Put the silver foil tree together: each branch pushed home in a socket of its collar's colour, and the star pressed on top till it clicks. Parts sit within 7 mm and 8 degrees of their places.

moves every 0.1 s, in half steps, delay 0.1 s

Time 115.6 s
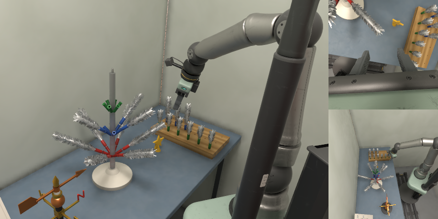C526 R523618502481595526533481592058e574524416

R546536581491528505500
R542538582491528505500
R537538585493530505500
R533540585493530505500e511528584
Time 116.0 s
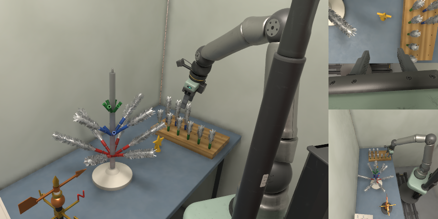C526 R533627523483596523556490582058e576528434

R529542584493530505500
R527542586496530503500
R521542585498530504500
R519542585498530504500
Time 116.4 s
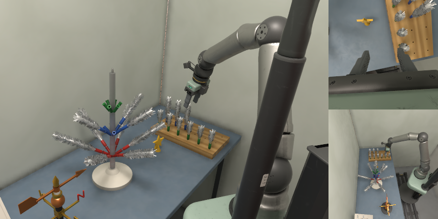C526 R539637542485596523574496567058e577536452

R515544585498532504500
R513546584498532504500
R511546586498528504500
R509548590500526502500
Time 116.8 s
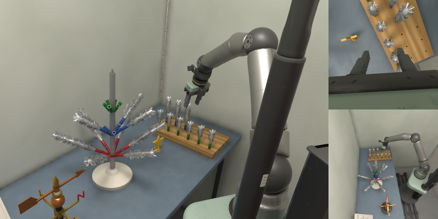C526 R543647561488597523587499549058e574548468

R505550589500520500500
R501550587500512500500
R500550577
R496550560
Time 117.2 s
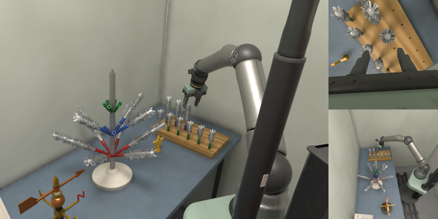C526 R543659579490597523591500541058e571566483

R493550539
R493552521
R494544511
R495532507
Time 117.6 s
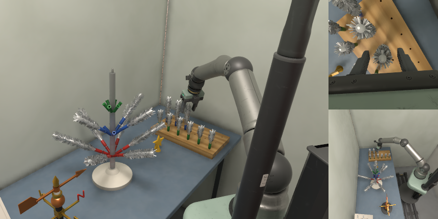C526 R542668584490597523591500542058e569576489

R498518504
R498506502
hold
hold
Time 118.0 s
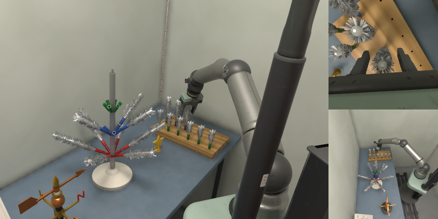C526 R542670584490597524591499542058e569578490

R500500500500500500470
hold
hold
hold
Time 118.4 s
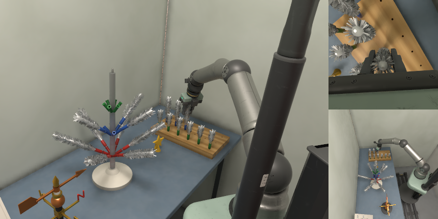C526 R542670584490597524591500542031e569578490

hold
R500500500500500500496
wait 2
R500478500
R500454500
R500432498
R499420494
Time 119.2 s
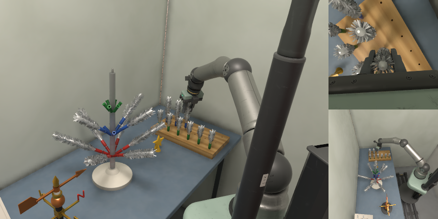C526 R542662584490597524591500542031e569574488

R498408482
R496402469
R492404455502500496500
R489412444503500494500
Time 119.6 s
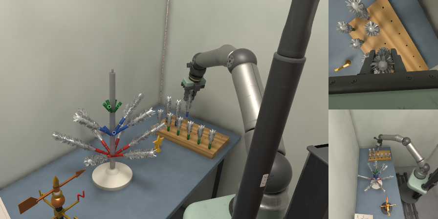C526 R541643579490596525591499542031e569560479

R484418435505502493500
R483424431506502489500
R477428424508500487500
R475434424509500489500
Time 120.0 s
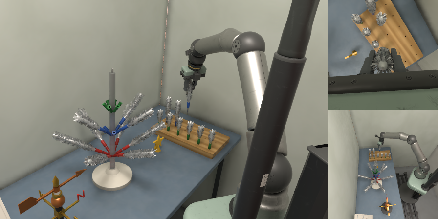C526 R536623562498595530591489541031e566544462

R472438422511498491500
R466442421513496492500
R460446418513496494500
R458450418513496496500
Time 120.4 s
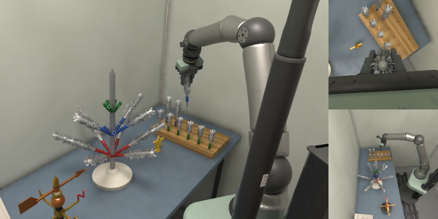C526 R529610545503592540589480541031e564532442

R456454418514492498500
R454458417516492500500
R450462417516490500500
R448468417516488500500
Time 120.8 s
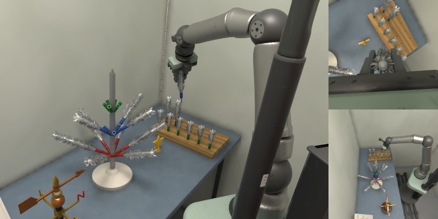C526 R520602529501587550587474543031e567526424

R446472416518488502500
R445476414520488505500
R442482416519484507500
R442486416519482509500
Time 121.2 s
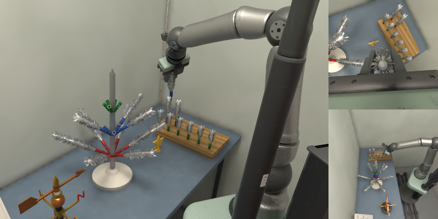C526 R506595507492577563582469548031e573524410

R442492416521482509500
R442496416521482509500
R442502420521480511500
R444506420521480511500
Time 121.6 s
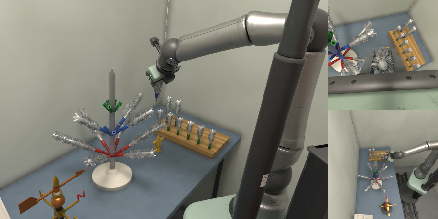C526 R493594489477565573577466554031e577523401

R446512418521480511500
R446518416519482510500
R446526416513486510500
R448534417507490507500
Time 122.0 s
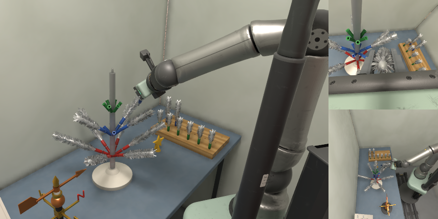C526 R483597473464553577572464559031e577523399

R452542421504496502500
R457548428
R463552443
R471552460
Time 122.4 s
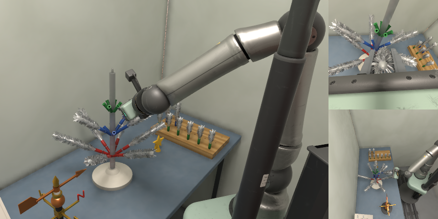C526 R471609455461551577571464560031e566524407

R477546489
R484540514
R489530525
R493520521
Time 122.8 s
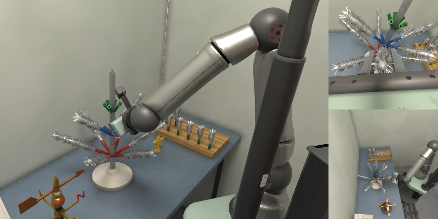C526 R468617455461551577571464560031e557526415

R496510512
hold
hold
R499500504
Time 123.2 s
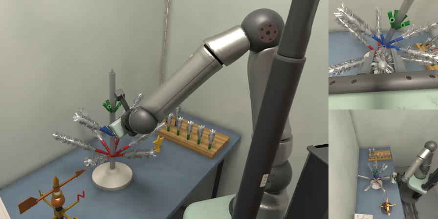C526 R467619457461551577571464560031e556527416

R499502508
R497506510
R494510511
R494514515
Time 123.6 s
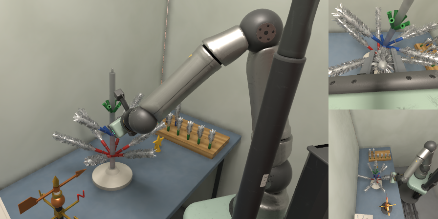C526 R466620459461551577571464560031e554527417

R496518518
R496518518e483508524
R494516515502500500500
R497510510
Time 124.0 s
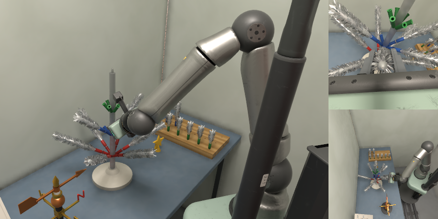C526 R465624463461550577571464560031e551529422

hold
hold
R499502504498500500527
hold
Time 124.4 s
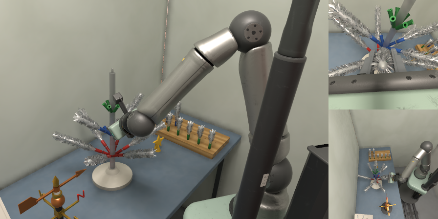C526 R465624463461550577571464560040e551529422

R500502502
hold
hold
hold
R508488483
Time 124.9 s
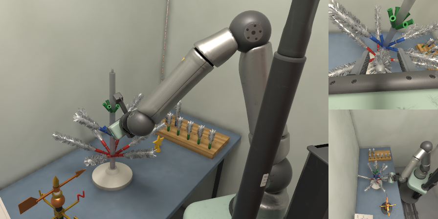C526 R465624463461550577571464560058e550529422

R519474462
R529460447
R533452444
R541434451
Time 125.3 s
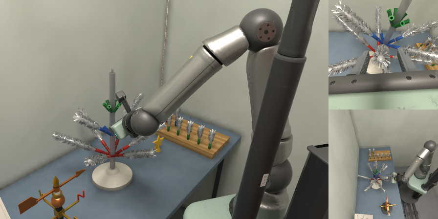C526 R471616453461550577571464560058e560525412

R543420467
R546418504
R545424540
R544440566498500498500
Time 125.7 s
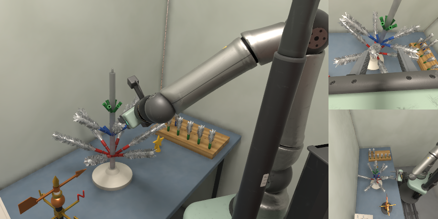C526 R479600452461550577571464560058e581523394

R540456582494502497500
R539472592488504496500
R540484594483504494500
R541496592477504491500
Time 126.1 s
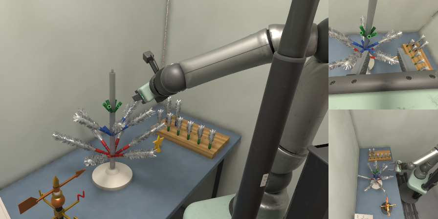C526 R489592470463556574572466561058e586524391

R539504592475504491500
R539510592475504493500
R539514592475502493500
R539520592479500493500
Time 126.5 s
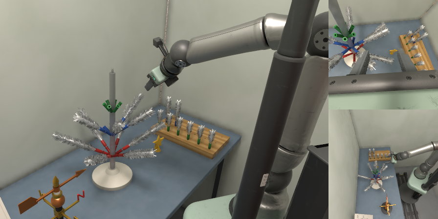C526 R499593493469574560572476566058e582523401

R539524592480500495500
R539528592482498498500
R537532591484496500500
R537536589488494502500
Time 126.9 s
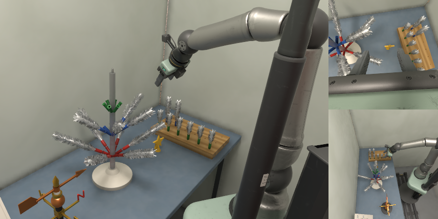C526 R507600513470582549570484569058e572524413

R537538587489494505500
R535542587491492505500
R533546585495490507500
R534548583497490510500
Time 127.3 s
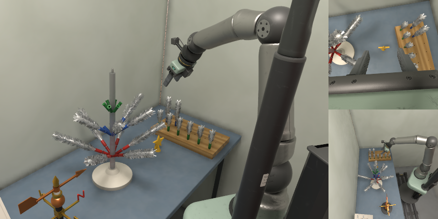C526 R514608530465584542567491574058e565527429

R534550583498490512500
R532554583502488514500
R530556579504486515500
R531558575506484517500
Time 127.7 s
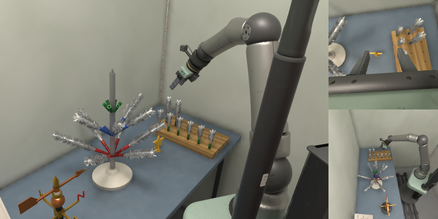C526 R522619549454580538561498579058e566535449

R527560574508484519500
R525560570509484521500
R522562565511482522500
R520564563511482524500
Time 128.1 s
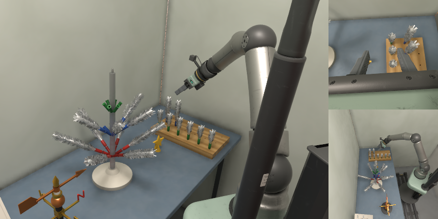C526 R528633565438570535551501586058e576548469

R518566561513482524500e548586579
R517570557513484522500
R513574554512486520500
R511578554508490515500
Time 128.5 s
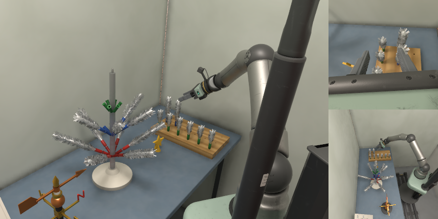C526 R533650580422554532538500593058e586569485

R506580551505494509500
R491576541503496504500
R480568534
R466550526
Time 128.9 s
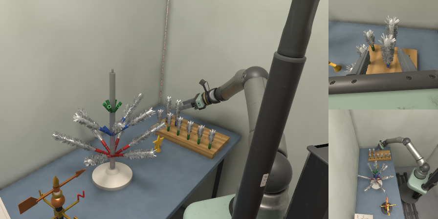C526 R533665589419550530535499594058e587591495

R459534519
R462524513
R470518510
R485510506
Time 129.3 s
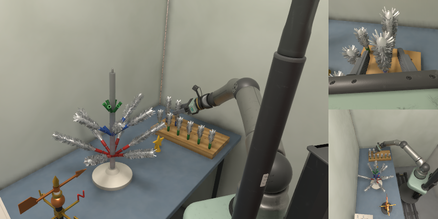C526 R525672593419550530535499594058e582599497

R494502501
hold
hold
R500500500500500500470
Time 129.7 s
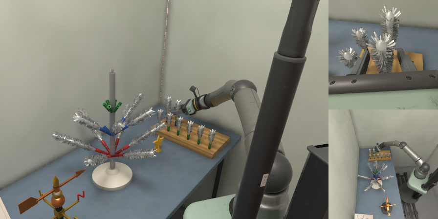C526 R524673594419550531535499594058e581599497

hold
hold
hold
hold
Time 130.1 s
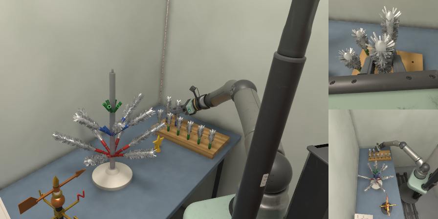C526 R524673594419550531535499594030e581599497

hold
R502478500
R500454500
R500432498500500500497
R496422498
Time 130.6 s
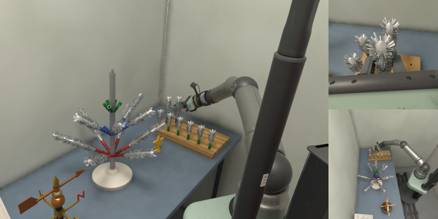C526 R524662593419550531535499594030e582593496

R491408493e489436478
R484402484e485428474
R479398477e488424468
R475400475e488428464
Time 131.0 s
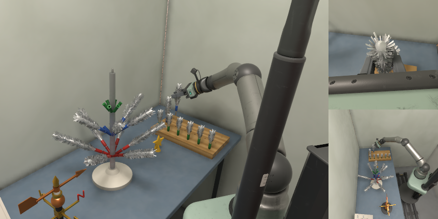C526 R520640590419550531535499594030e579577490

R468404470e485430462
R464408465e483434459
R462408463
R461410461
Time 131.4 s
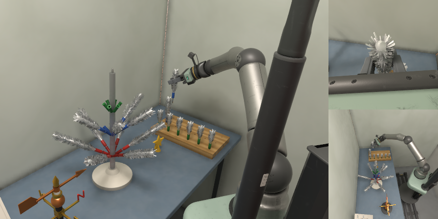C526 R512619582419550531535499594030e576562481

R457414458500500498500
R453416458499500496500
R449420455497500490500
R450426451498502484500
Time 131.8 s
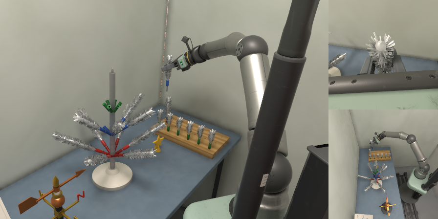C526 R502601572422555531536498593030e570550470

R448430449497504479500
R446436449497504477500
R444442448497504475500
R440446446497506475500
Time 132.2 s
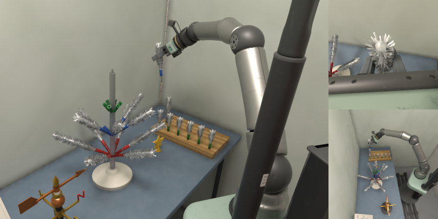C526 R491589562432566531538495593030e560542458

R435450443499508478500
R431458441499508478500
R429466440499508478500
R427474440499508478500
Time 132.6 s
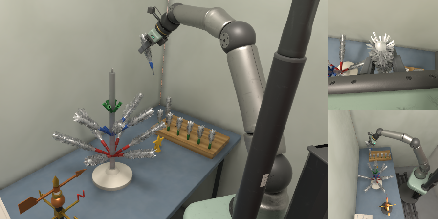C526 R474578548449578535542488590030e550540449

R425486438501508478500
R423498438501508478500
R423508438501510478500
R423516440503510478500e429526473
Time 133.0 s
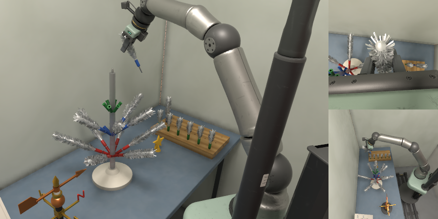C526 R457578534465586538546480587030e537543444

R425526440503510480500e427534472
R427536440503512480500e428540479
R431544445505512478500
R432548445505512480500
